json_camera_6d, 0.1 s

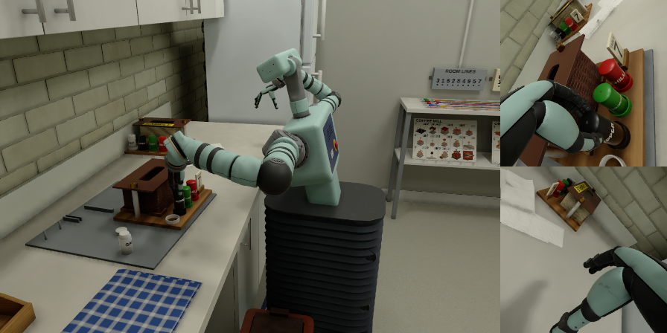R 79 -288 1876, 1 93 38, -95 -10 28, 81, tips 13 -10 103, 18 89 104, 3 90 105. L -228 74 1230, 2 92 39, 49 33 -81, 29, tips 12 -19 104, 20 -60 105, 5 -60 105. Base. Camera 640, -1 -93 -38
{"right": {"position": [0.079, -0.288, 1.876], "rotation": [-0.297, 0.365, -0.882, -0.955, -0.102, 0.279], "gripper": 0.081, "thumb": [0.013, -0.010, 0.103], "index": [0.018, 0.089, 0.104], "middle": [0.003, 0.090, 0.105]}, "left": {"position": [-0.228, 0.074, 1.230], "rotation": [0.871, -0.207, 0.446, 0.491, 0.331, -0.806], "gripper": 0.029, "thumb": [0.012, -0.019, 0.104], "index": [0.020, -0.060, 0.105], "middle": [0.005, -0.060, 0.105]}, "base": [0.000, 0.000, 0.000]}

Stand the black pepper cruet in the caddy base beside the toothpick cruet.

{"right": {"position": [0.079, -0.288, 1.876], "rotation": [-0.297, 0.365, -0.882, -0.955, -0.101, 0.280], "gripper": 0.081, "thumb": [0.013, -0.010, 0.103], "index": [0.018, 0.089, 0.104], "middle": [0.003, 0.090, 0.105]}, "left": {"position": [-0.228, 0.079, 1.232], "rotation": [0.871, -0.207, 0.446, 0.491, 0.330, -0.806], "gripper": 0.014, "thumb": [0.013, -0.025, 0.103], "index": [0.020, -0.059, 0.105], "middle": [0.005, -0.058, 0.105]}, "base": [0.000, 0.000, 0.000]}
